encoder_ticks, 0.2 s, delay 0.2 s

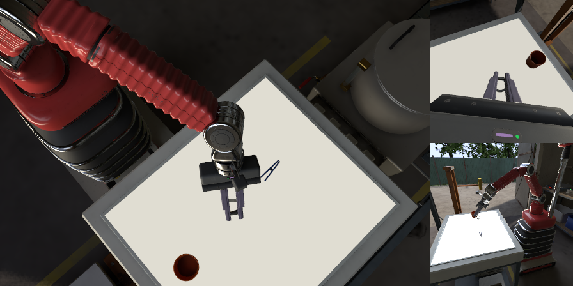R joints -20 33 82 -37 48 76, 746 139 107, 49 -30 -82, -56 -83 -3, 19. Camera 756 62 992, -19 18 -97, 67 74 0
1816,2428,2983,1623,2591,2916,19

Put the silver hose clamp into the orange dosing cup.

1882,2381,3120,1322,2486,3132,0
